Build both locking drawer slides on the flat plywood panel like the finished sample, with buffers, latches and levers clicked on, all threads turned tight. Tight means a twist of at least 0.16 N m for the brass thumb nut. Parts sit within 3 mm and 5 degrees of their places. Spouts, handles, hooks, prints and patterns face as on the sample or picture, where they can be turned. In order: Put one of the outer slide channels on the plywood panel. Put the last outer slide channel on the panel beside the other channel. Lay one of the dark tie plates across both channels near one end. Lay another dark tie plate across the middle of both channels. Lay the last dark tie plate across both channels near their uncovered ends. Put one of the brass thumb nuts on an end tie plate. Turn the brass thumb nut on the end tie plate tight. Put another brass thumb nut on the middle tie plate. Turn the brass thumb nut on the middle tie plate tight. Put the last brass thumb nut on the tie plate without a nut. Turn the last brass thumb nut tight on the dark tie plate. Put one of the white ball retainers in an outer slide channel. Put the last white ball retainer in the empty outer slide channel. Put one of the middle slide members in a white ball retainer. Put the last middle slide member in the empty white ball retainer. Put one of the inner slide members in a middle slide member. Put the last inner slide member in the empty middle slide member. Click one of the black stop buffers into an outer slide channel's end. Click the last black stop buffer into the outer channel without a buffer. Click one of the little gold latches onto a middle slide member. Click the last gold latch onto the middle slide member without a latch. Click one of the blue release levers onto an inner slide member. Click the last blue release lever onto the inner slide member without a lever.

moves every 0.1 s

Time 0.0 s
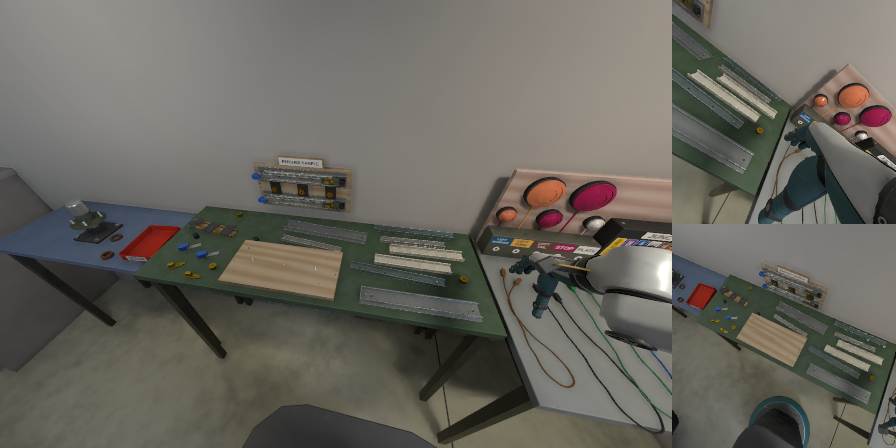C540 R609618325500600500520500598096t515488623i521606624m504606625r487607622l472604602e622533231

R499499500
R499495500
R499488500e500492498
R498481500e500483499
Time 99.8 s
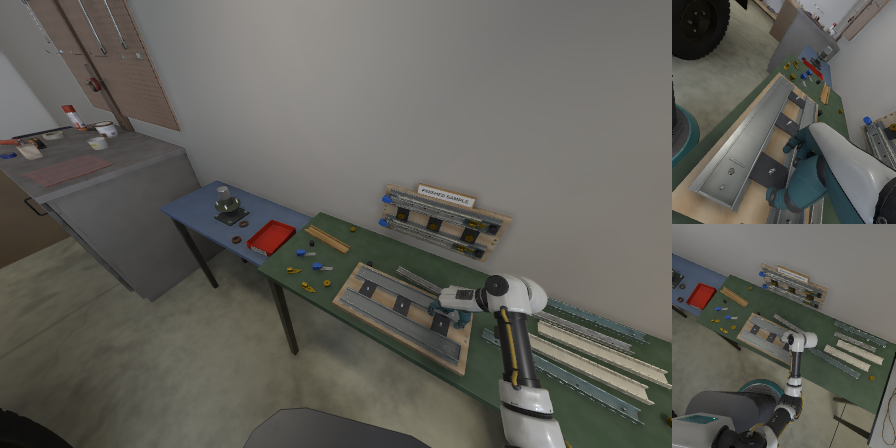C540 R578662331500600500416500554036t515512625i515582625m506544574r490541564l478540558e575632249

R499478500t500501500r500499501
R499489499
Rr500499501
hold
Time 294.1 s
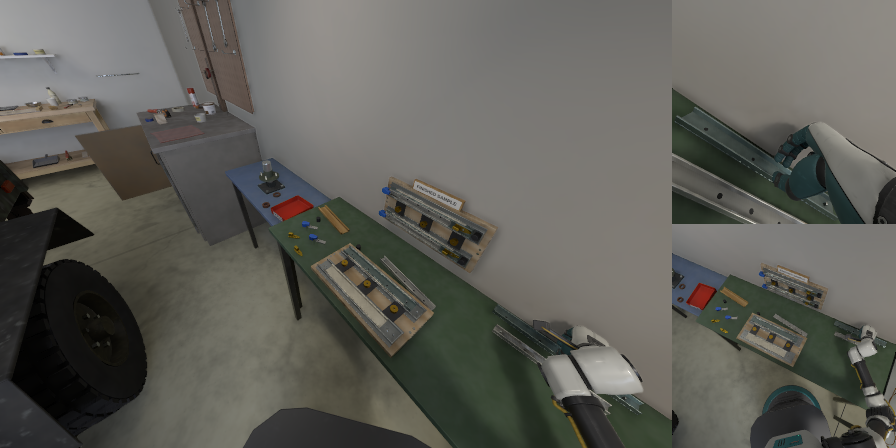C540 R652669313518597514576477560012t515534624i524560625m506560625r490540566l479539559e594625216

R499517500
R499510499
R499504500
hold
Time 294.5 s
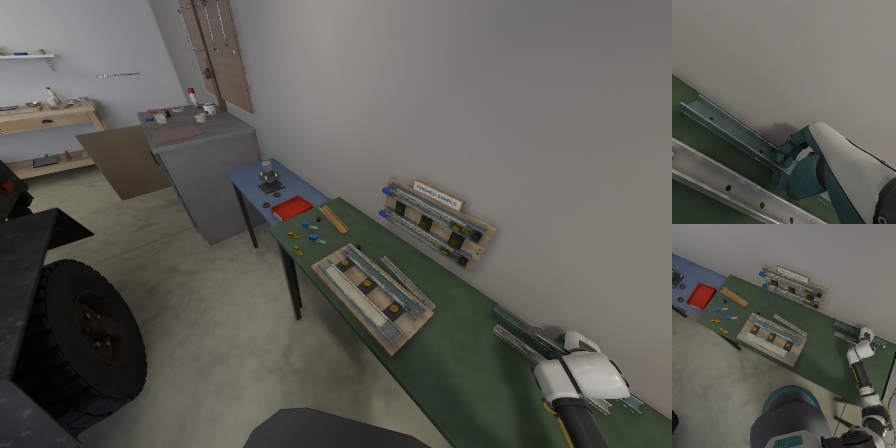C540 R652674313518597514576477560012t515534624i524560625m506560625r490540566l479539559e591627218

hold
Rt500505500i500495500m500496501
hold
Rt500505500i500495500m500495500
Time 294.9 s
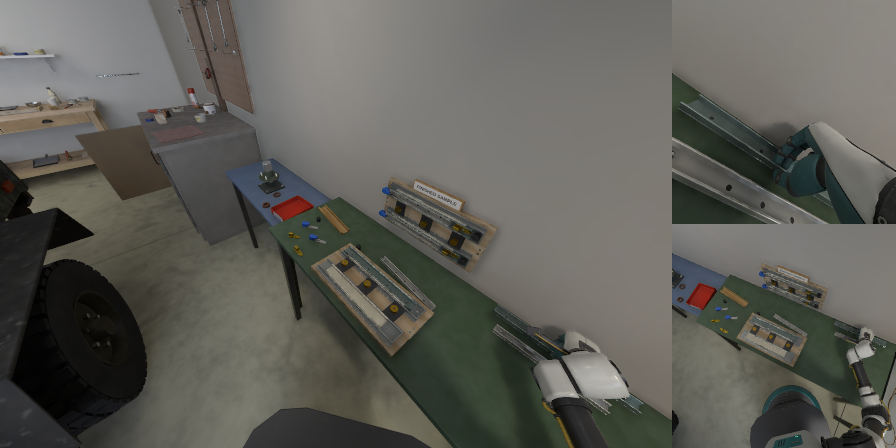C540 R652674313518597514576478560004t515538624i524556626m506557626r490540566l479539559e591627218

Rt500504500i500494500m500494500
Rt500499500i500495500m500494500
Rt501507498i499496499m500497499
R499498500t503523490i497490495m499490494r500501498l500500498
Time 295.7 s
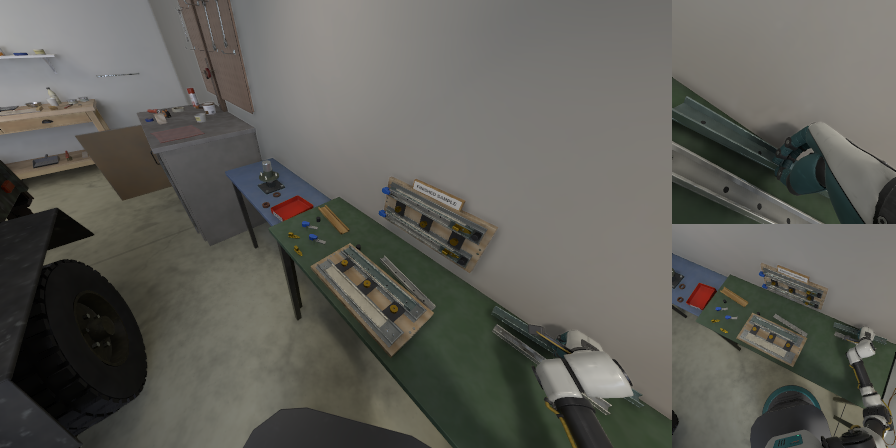C540 R652672312517597514577478560000t515542623i525552625m506554625r490540562l479539556e592626217

R496479498m498478486l501500498
R494477497t507538477i494480490r500500497l500500498
R493471496
R491467497500502500500i495479489r500500497l500500498
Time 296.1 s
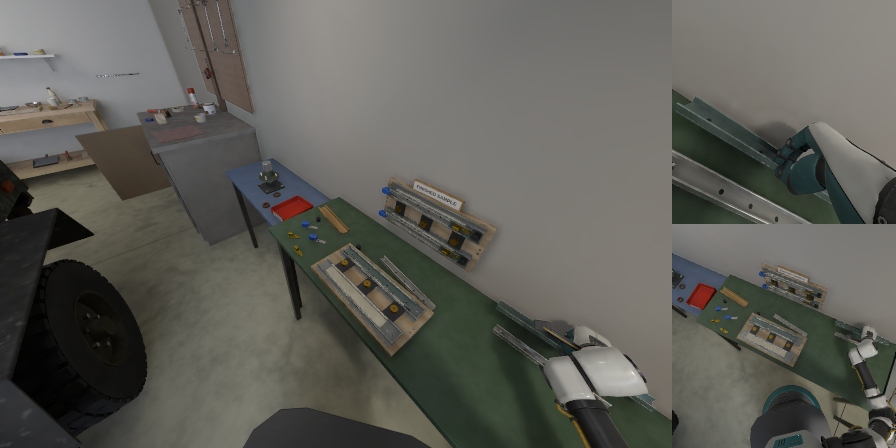C540 R650665311517597514577478560000t515542623i524553625m506554625r491540559l479540554e596623213

R483470499500508500500
R472479501500516500500
R462489504500522500500r499501499l500501498
R456494505500525500500
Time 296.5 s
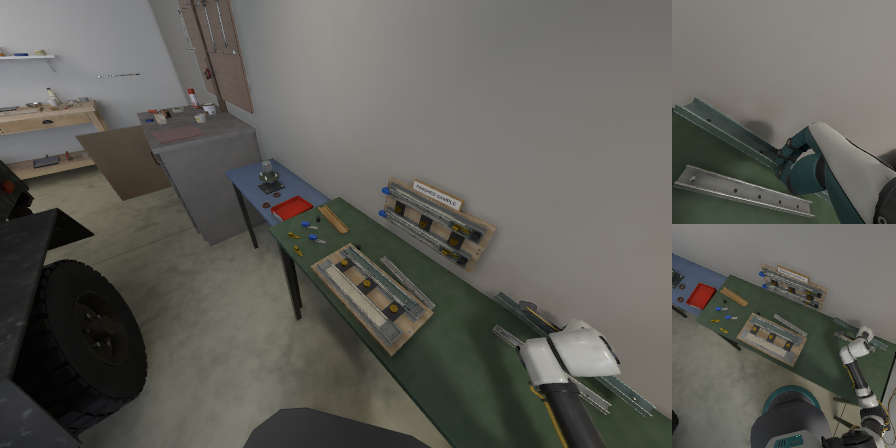C540 R639656312520597510588478542000t515542623i524553625m506554625r490540557l479540552e589628218

R453498505500527500500
R453498504499527500500r500501499l500501499
R457498504499525500500
R462498504499522500500
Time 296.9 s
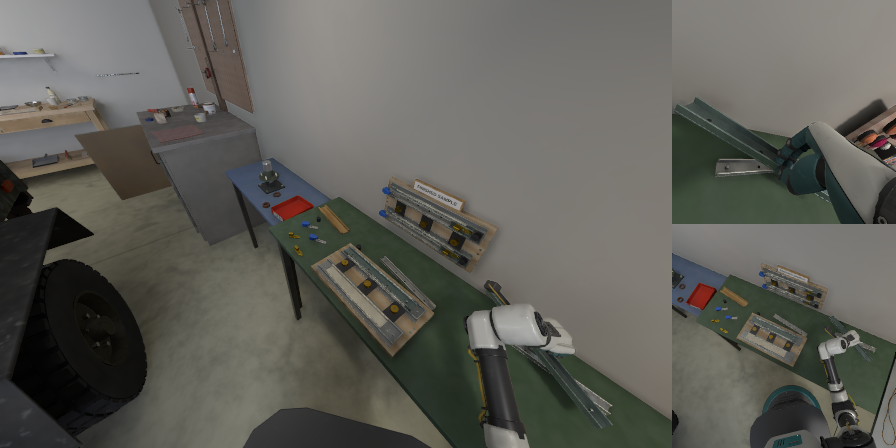C540 R623656312522598502597478510000t515542623i524553625m506554625r490541556l478541551e566638234

R472498503500516499500i495478489r500502499
R481498501500510499500
R491498500
R496497500
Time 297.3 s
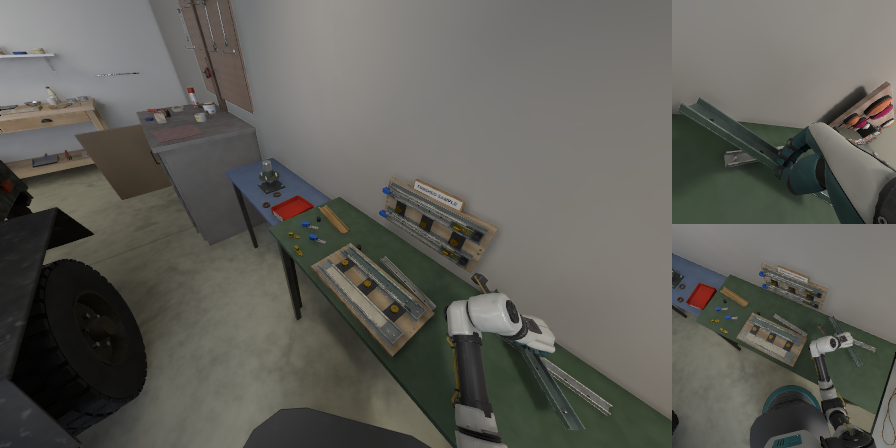C540 R617656313523597500597477498000t515542623i523553626m506554625r490543556l478541551e556639241

hold
hold
R499497500500500500500 B500501503
B499503511
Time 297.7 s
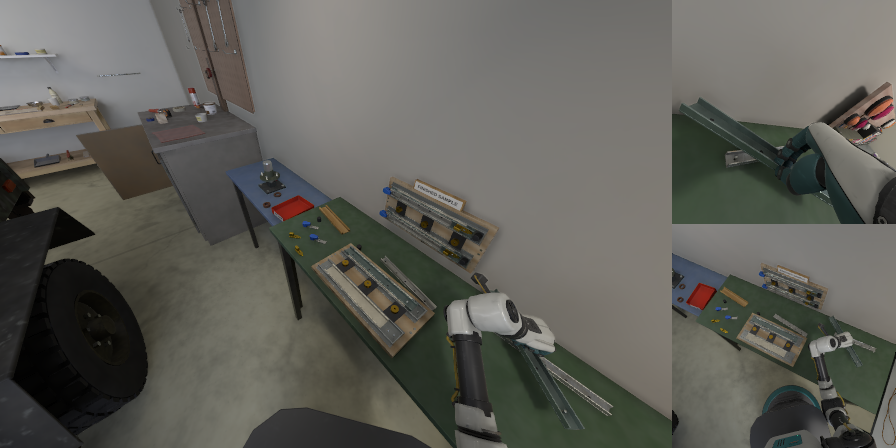C540 R617656313522597500597478498000t515542623i523553626m506554625r490543556l478541551e556639241

B497507524
B496511537
R496497499 B495515548
Rt507537478i495478488 B494517558
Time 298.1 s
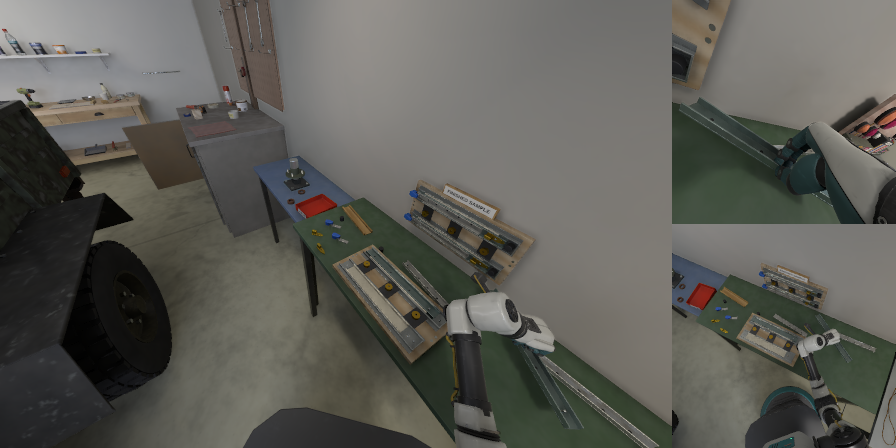C540 R616656313522597499597478498000t515542623i523553626m506554625r490543556l478541551e556639241

B493519566
B492521573
B491522575
B491523578
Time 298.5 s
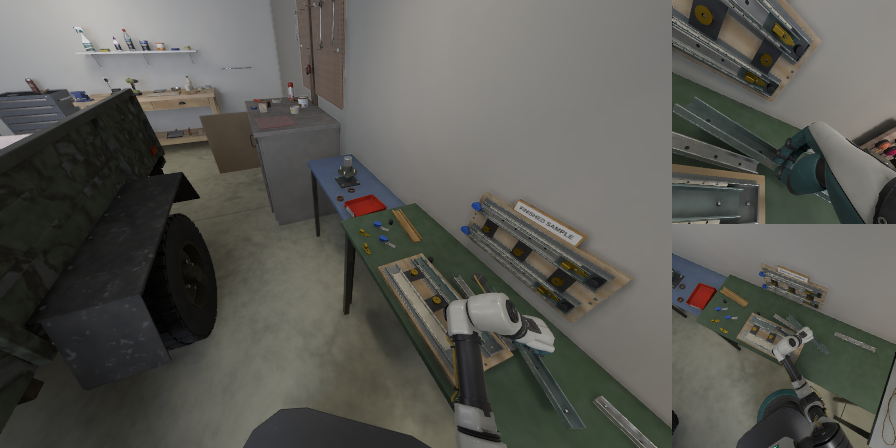C540 R617656313522597499597478498000t515542623i525552625m506554625r490543556l478541551e557639240

B491522576
B491522575
B492520569
B493518562
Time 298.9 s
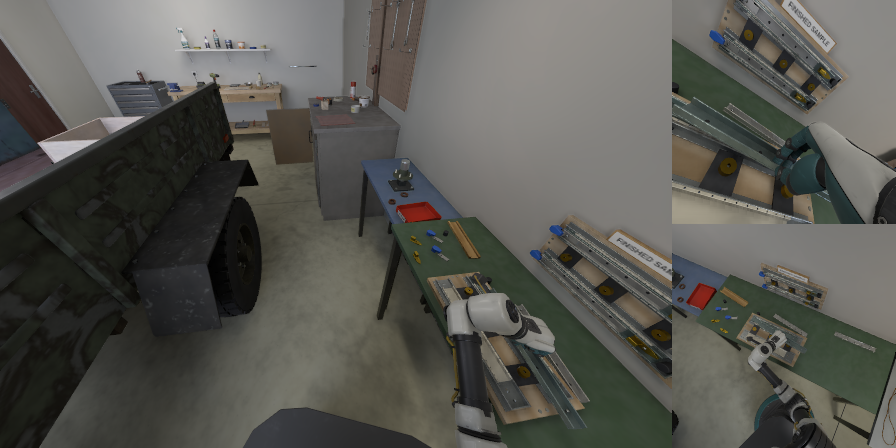C540 R617656313522597499597477498000t515542623i525552625m506554625r490543556l478541551e556639241

B494515552
B495512542
B497509531
B499505517
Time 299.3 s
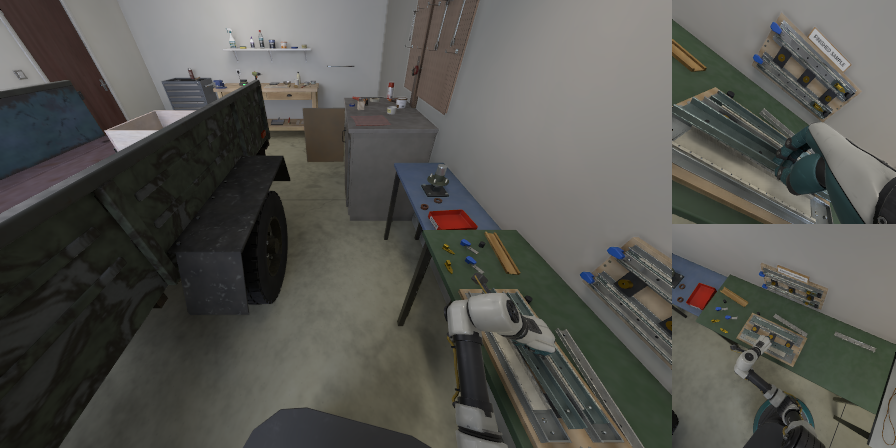C540 R618656313523597499597477498000t515542623i525552625m506554625r490543556l478541551e557639241

hold
hold
Ri493478488m498478485
hold
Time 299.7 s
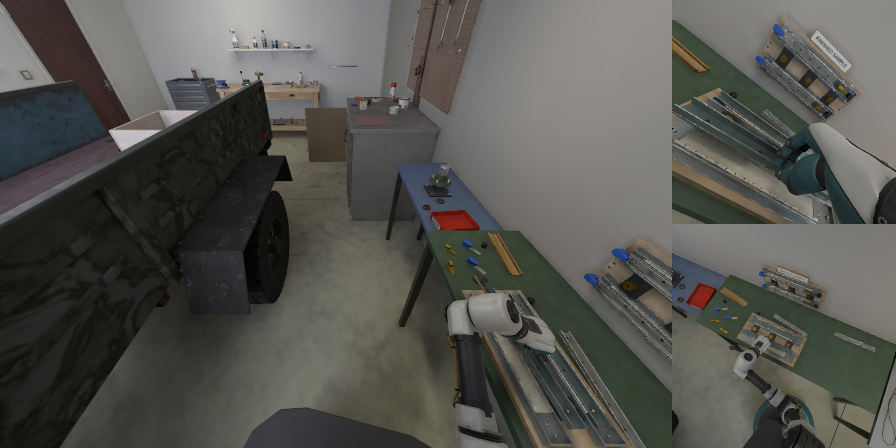C540 R617657313522597499597478498000t515542623i524552625m506554625r490543556l478541551e556639241

hold
R494497502500501502500
R490498504501502504500
R489505506501502505500
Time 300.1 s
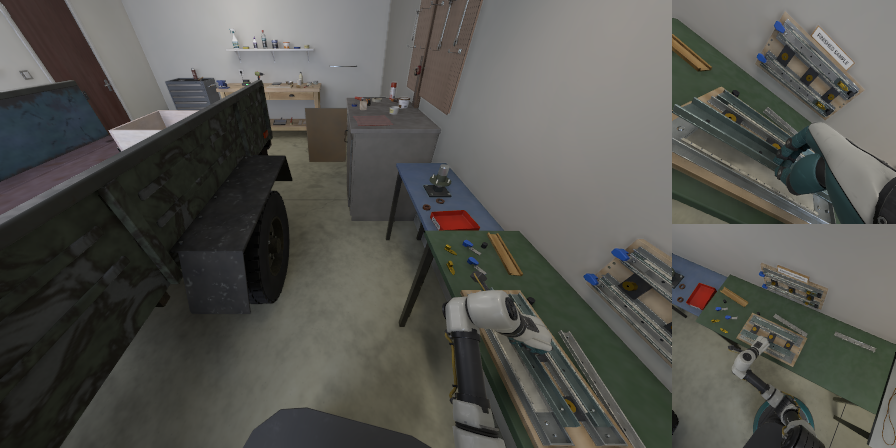C540 R615657314519598500598481496000t515542623i524553625m507554625r490543556l478541551e555639243

R490512505500502505500
R493514503
R496511501500501501500
R499510500
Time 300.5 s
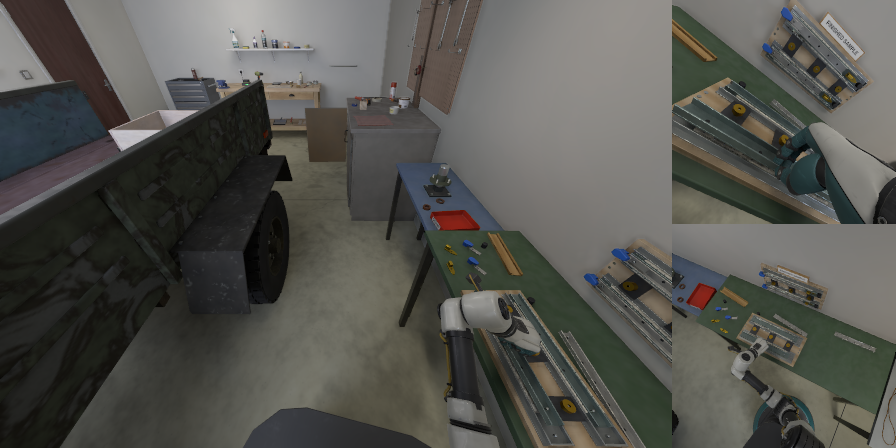C540 R613663315515599499599485494000t515542623i524553625m507554625r490543556l478541551e554639244

R500509500
R502506499
R504502499
R505499500501500499500
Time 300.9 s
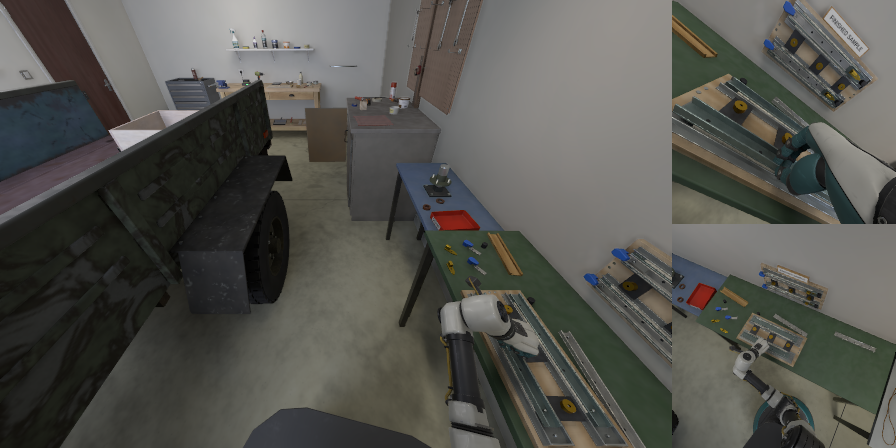C540 R614666315515599499599485494000t515542623i524553625m507554625r490543556l478541551e554639243

R504498500501500497500
R501499500500500493500t507537479
R497501499500500490500
R494502499500500488500
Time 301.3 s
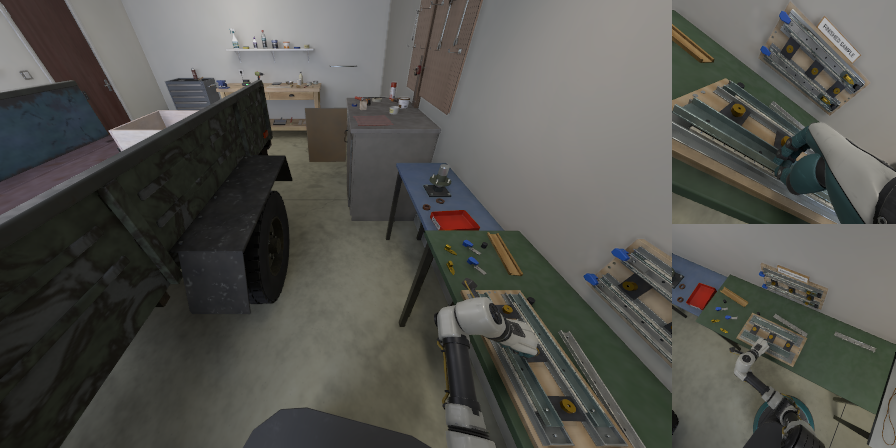C540 R615666315522597500597478494000t515542623i524553625m507554625r490543556l478541551e553640242

R494501499500500489500
R495501499
hold
R498501499500500499500
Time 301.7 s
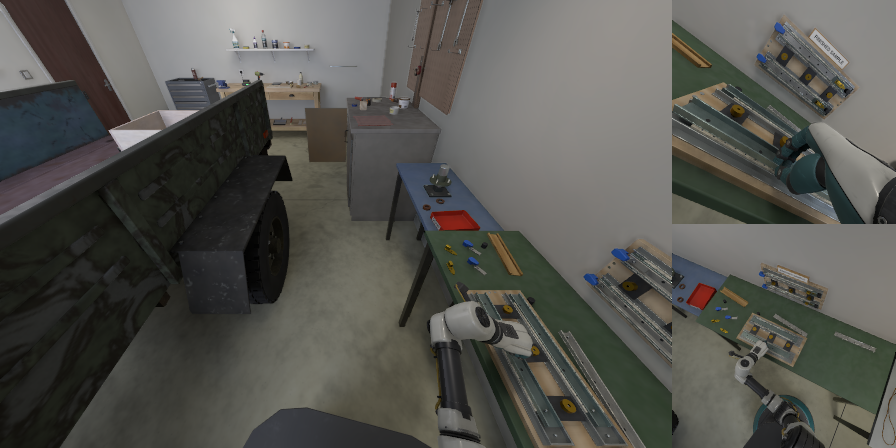C540 R615667315532595500595468494000t515542624i524553625m507554625r490543556l478541551e550640241

hold
hold
hold
R499500500t504520492i497488495m498488493
Rt500499500i500499500m500499500
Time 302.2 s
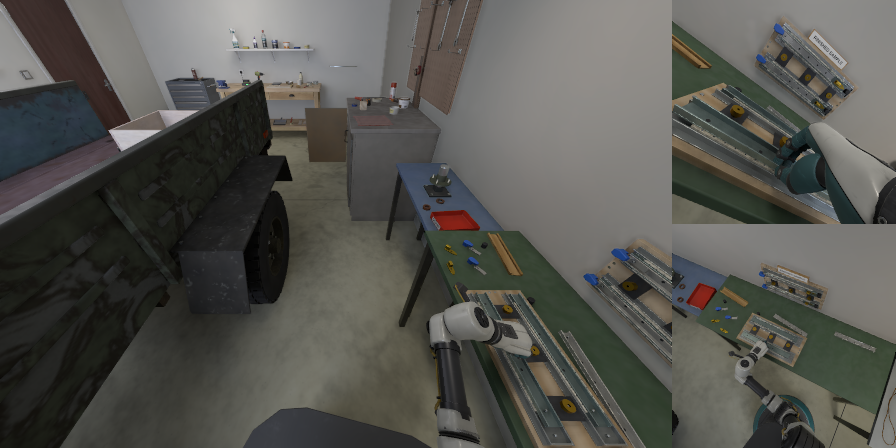C540 R614667315532595500594468494000t515542624i524553625m506554625r490543556l478541551e549640241

Rt500498500i500502500m501502500
Rt500496500i500504499m501503499
Rt500492500i499506499m500505498r500499502l500499501
Rt500491501r500497503l500498505
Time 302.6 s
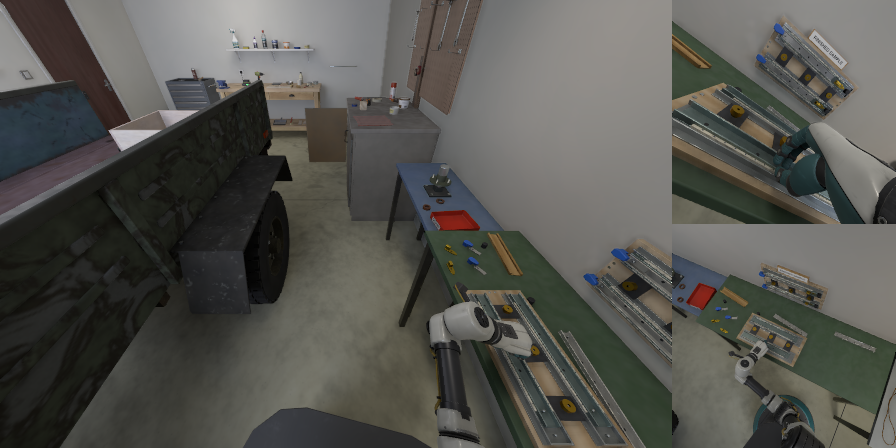C540 R614667315532595500594468494000t515541623i525556625m507557625r490543556l478541551e550640241

Rt500490501i499504500m500503500r500499505
Rr500499503
R499495500t500499501m500500501r500501505
R499489500r500499505l501500502
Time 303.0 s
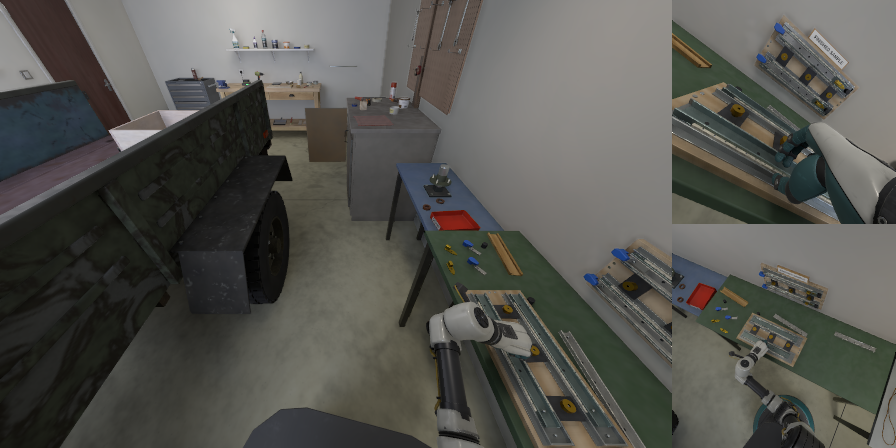C540 R614667315532595500594468494015t515531624i524561625m506561625r490541560l478539555e549640241

R499481500r500499505
R499474500t500501500
R499473500l500500502
R499479500
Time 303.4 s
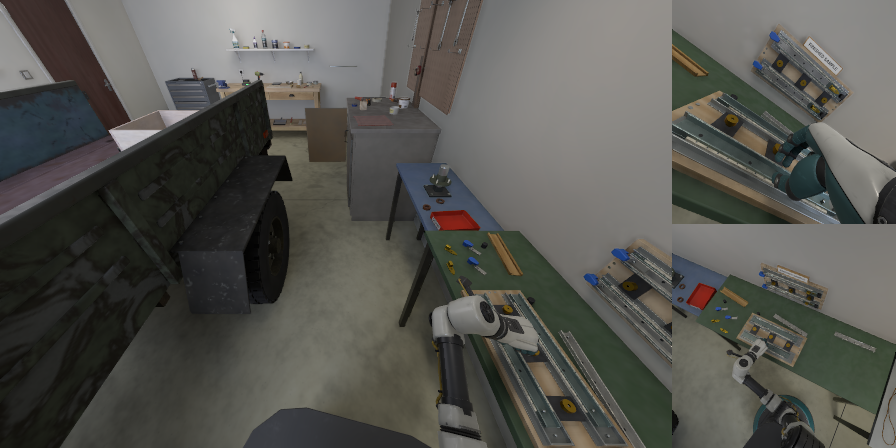C540 R614659315532595500594468494013t515533625i524561625m506561626r490540566l479539558e550640242

R499488500l500500502
hold
hold
hold
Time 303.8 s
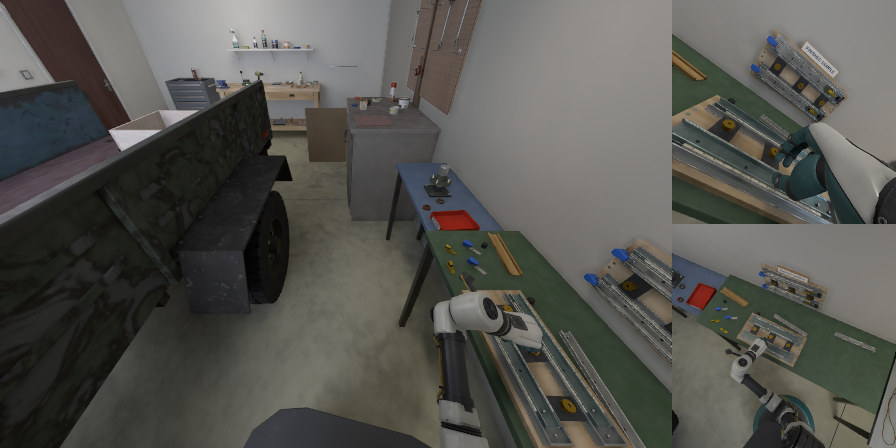C540 R614656315532595500594468494013t515533625i524561625m506561626r490540566l479539559e550640243

R508498497500500502500i500499501m500499500
R518498493500501504500
R534497488500502506500i500499500
R545498483500502507500
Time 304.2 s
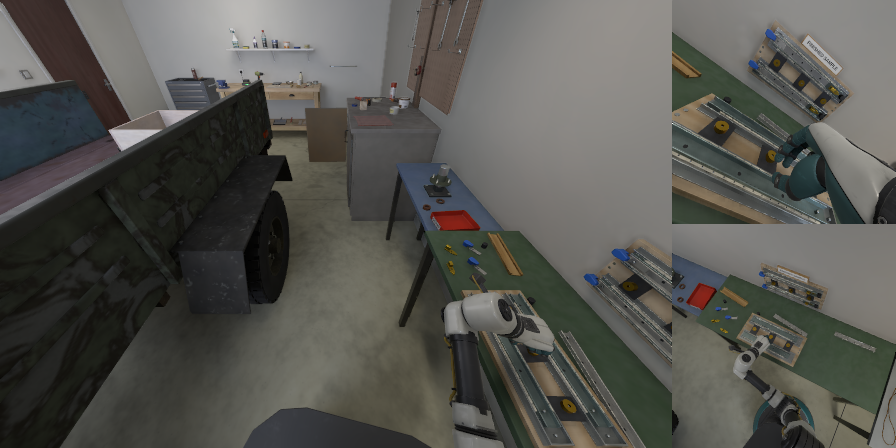C540 R619656313529596500595471494013t515533625i524560626m506560626r490540566l479539559e558639242

R553497481500502508500
R554498480500502509500
R554497481500502509500
R553497480500502509500
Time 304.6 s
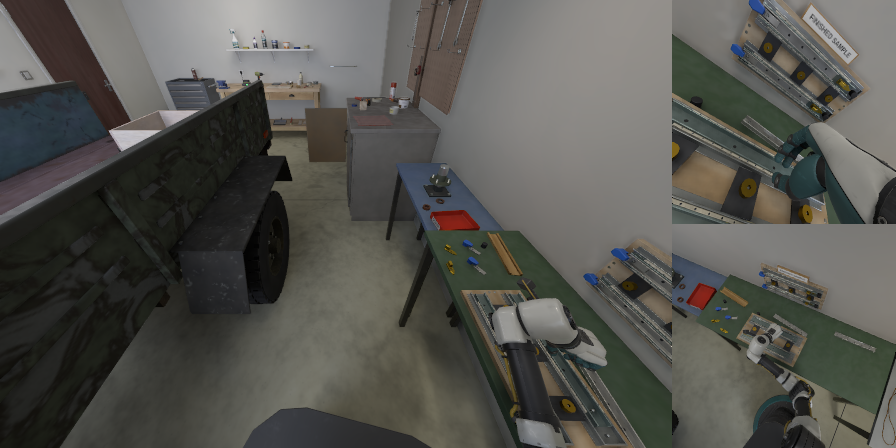C540 R641656306516599499598484491012t515533625i524560625m506560626r490540566l479539559e581632235

R553497480501503509500
R552497481501503508500
R548497483501502507500
R542497485501501507500
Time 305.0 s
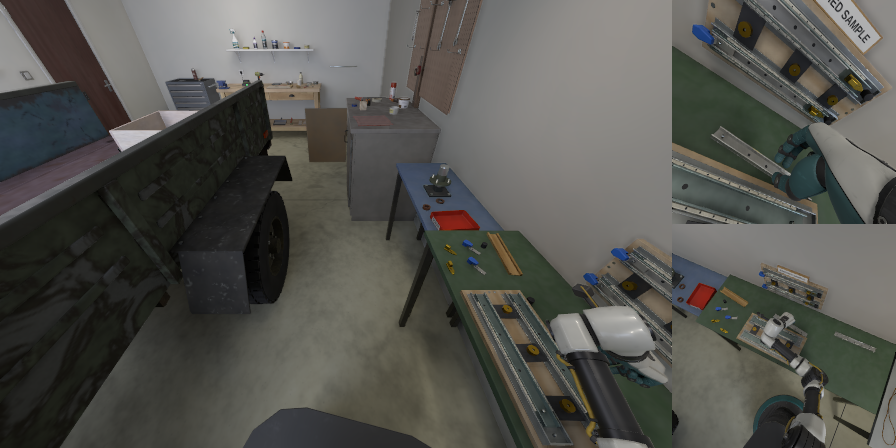C540 R662656298505600499599495487012t515533625i524560625m506560626r490540566l479539559e599621229

R529498489501501505500
R517498493
R506498497500501501500
hold
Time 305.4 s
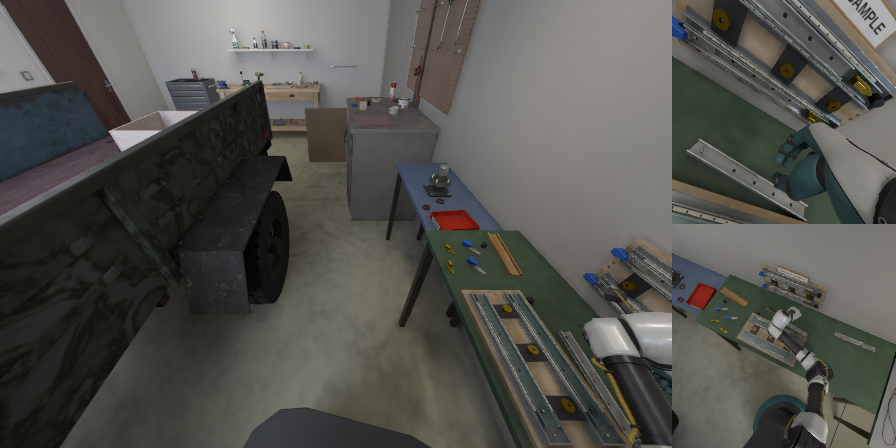C540 R670656295500600500599500486012t515533625i524560625m506560626r490540566l479539559e604615228

hold
R499499500
hold
R499503501
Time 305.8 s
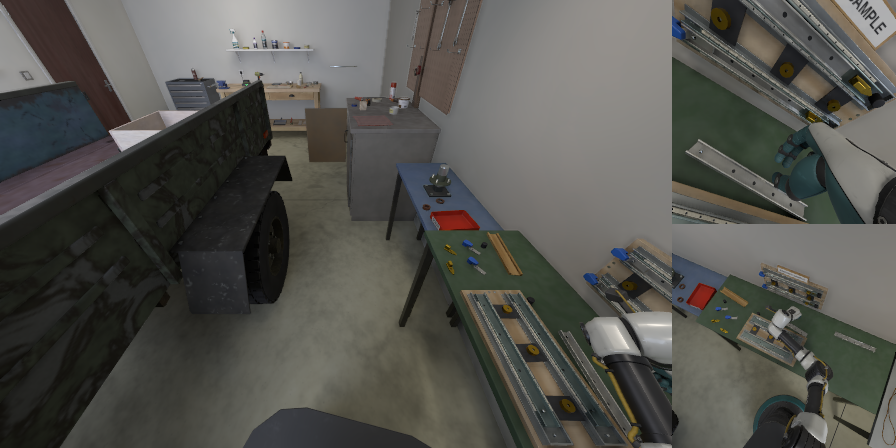C540 R670656295499600500599501486012t515533625i524560625m506560626r490540566l479539559e604615229

R498510502500499499500
R497520502
R497530501
R498534500
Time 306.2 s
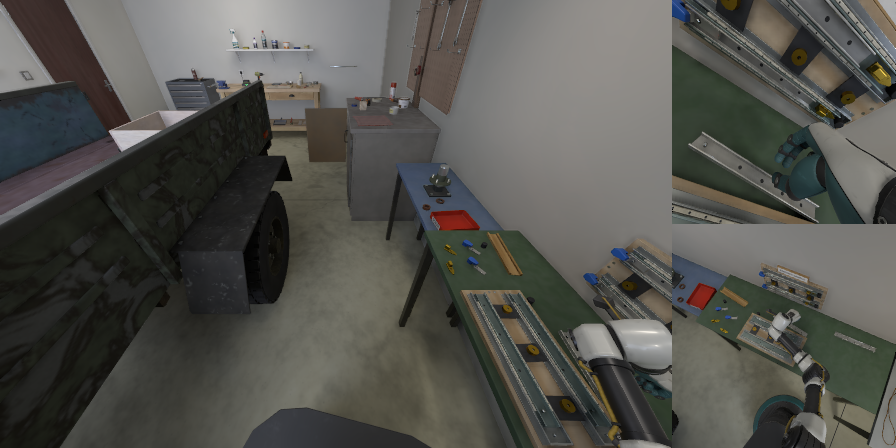C540 R670663296500600500599500487012t515533625i524560625m506560626r490540566l479539559e601619230

R499530500
R499522500
R499514500
R499507500
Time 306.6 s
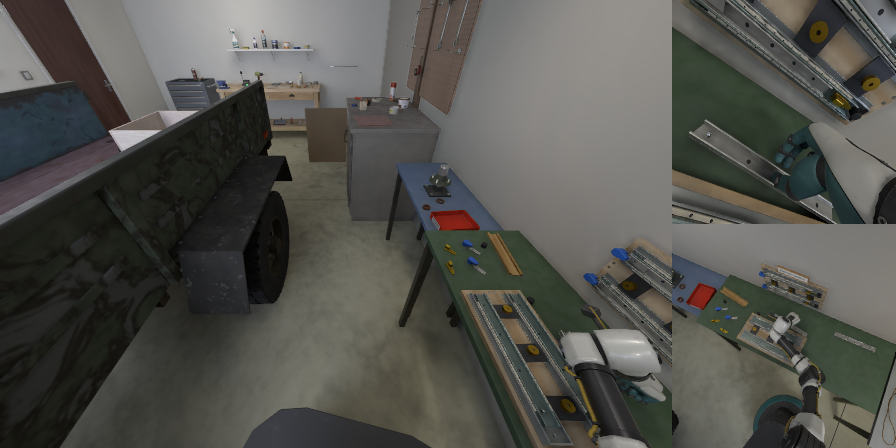C540 R670674296500600500599500487012t515533625i524560625m506560626r490540566l479539559e597622233

hold
R498500499t500501500
hold
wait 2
Rt500499500
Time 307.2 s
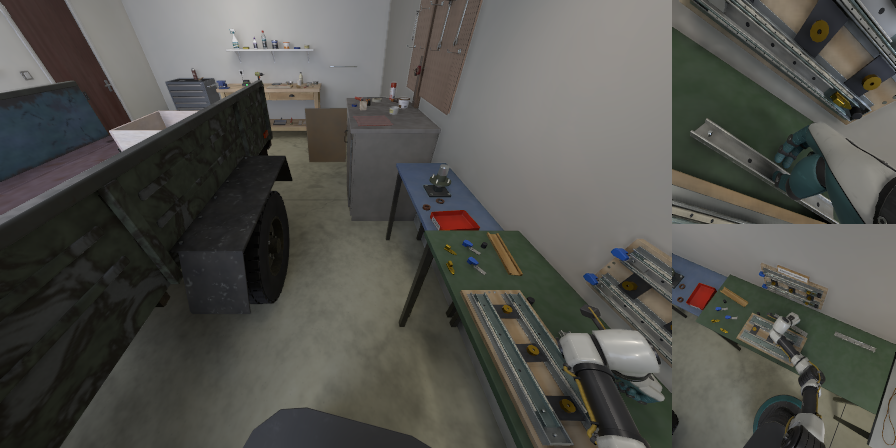C540 R670674296500600500599500487011t515535624i524560625m506560626r490540566l479539559e597622233

hold
Rt500504500i500496500m500494500
hold
Ri500496500
Rt500505500i500495500m500499499
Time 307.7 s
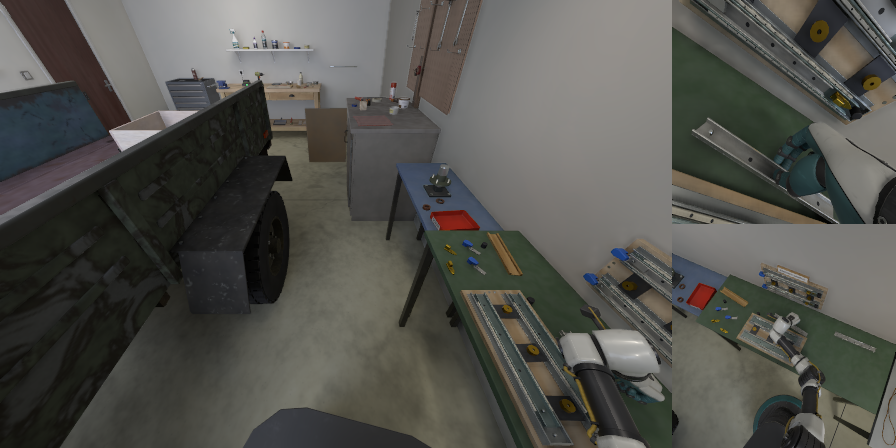C540 R670674296500600500599500487004t515537624i524556625m507556626r490540566l479539559e597622233

Ri500495500
Rt500505500i500500499
Rt501508497i499496498m499495498
Rt503524489i497488494m499487494r500500498l500500498
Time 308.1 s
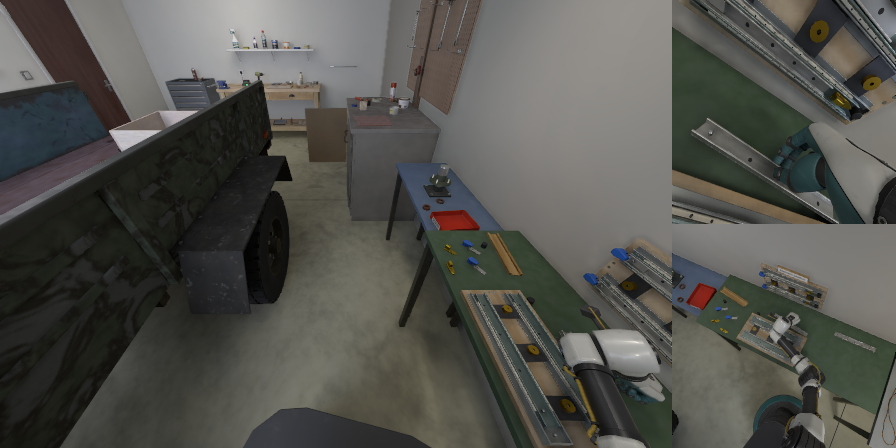C540 R670674296500600500599500487000t515541624i524555625m506555625r490540566l479539559e597622233

Rt505536478i495479490m498480489r500500497l501500497
Rt506538476i495478490m498479488
Rt506538476i495479490r500500497l501501497
Rr500500497
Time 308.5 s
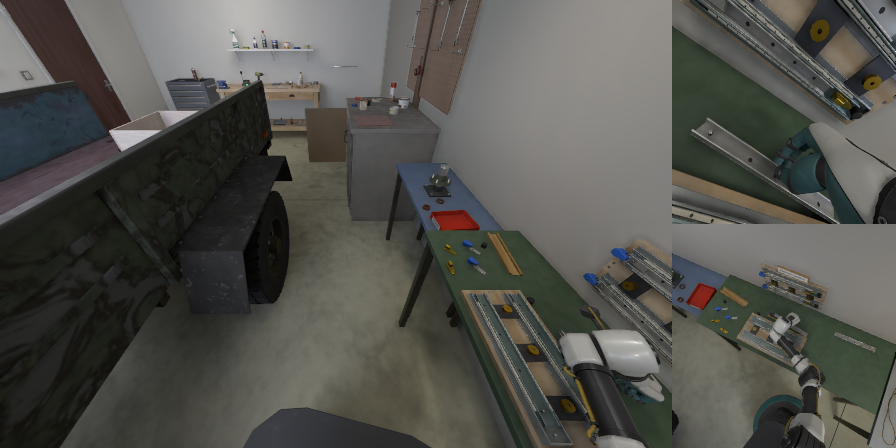C540 R670674296500600500599500487000t515542623i523553625m507553625r490540563l479539556e597622233

R499498500l500500498
R499493500r500500497l500500498
R499484500
R500470500r500501497l500501498
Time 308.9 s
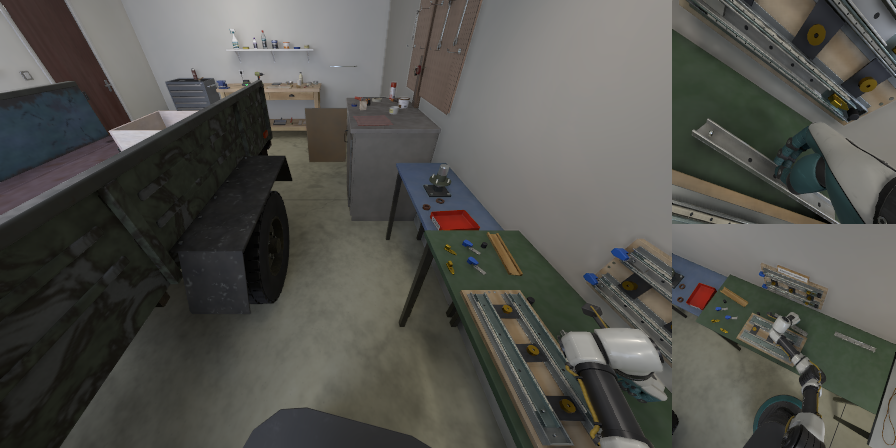C540 R670671296500600500599500486000t515542623i523554625m507553625r491540559l479540553e597621232

R499460501
R495459506500499500500
R489465513500498500500r499501498l500501498
R481477525500496500500
